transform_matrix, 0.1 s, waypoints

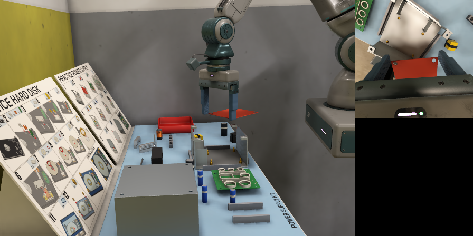R 454 118 142, 0 0 -100, 73 -68 0, 95. Base. Camera 422 1097 369, 15 -96 -24, -99 -14 -3
matrix: 0.681 0.732 -0.001 0.454 0.732 -0.681 0.002 0.118 0.001 -0.002 -1.000 0.142; gripper: 0.095
base: 0.000 0.000 0.000

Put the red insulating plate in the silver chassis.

matrix: 0.409 0.913 -0.003 0.445 0.913 -0.409 0.000 0.168 -0.001 -0.002 -1.000 0.146; gripper: 0.090
